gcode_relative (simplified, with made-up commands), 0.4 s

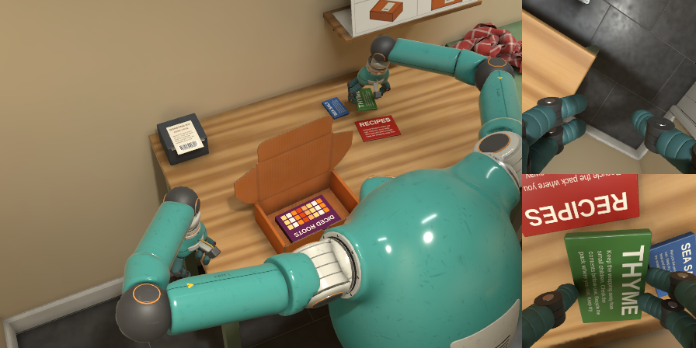R 594 -354 69, 25 -7 -97, 41 91 5, 51, tips 0 -34 146, 12 37 146, -12 31 146. L 299 378 137, -1 -1 -100, -35 94 0, 36, tips 0 27 146, 12 -26 147, -12 -27 147. Base. Camera -435 618 1364, 55 -32 -77, -52 -85 -2

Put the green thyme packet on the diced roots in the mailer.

T1 G91 G1 X-18.9 Y8.8 Z10.5 A0.0 B0.0 C0.0 S36.5
T2 G91 G1 X0.0 Y0.0 Z0.0 A0.0 B0.0 C0.0 S36.0
